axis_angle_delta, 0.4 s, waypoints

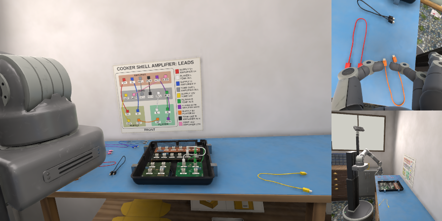R 328 372 42, 23 -57 -79, -84 -52 13, 12, tips 0 -19 158, 30 113 166, 0 16 160, -30 114 165. Base. Camera -128 -424 437, 85 50 -19, 49 -87 -8

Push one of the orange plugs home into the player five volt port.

position: -0.2 0.2 0.1; rotation: -0.72 -0.69 -0.05 0.6; gripper: 1.2; thumb: 0.0 0.0 0.0; index: 0.0 1.1 -0.9; middle: 0.0 0.0 0.0; ring: 0.0 1.0 -0.8
base: 0.0 0.0 0.0
